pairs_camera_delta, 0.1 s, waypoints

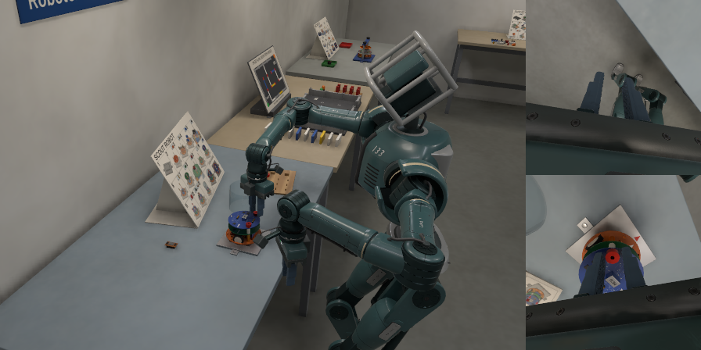R -22 119 1600, -3 89 46, 72 34 -61, 25. L 64 254 1209, -3 88 47, -23 -47 85, 27. Base. Camera 1819, 4 -88 -48

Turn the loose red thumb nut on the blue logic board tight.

R: position x=-1 y=+0 z=+0 rotation rx=-0.6 ry=+18.1 rz=+9.6 grip=-25 | L: position x=+0 y=+0 z=+0 | base forward=+0 left=+1 turn_left=+0.0
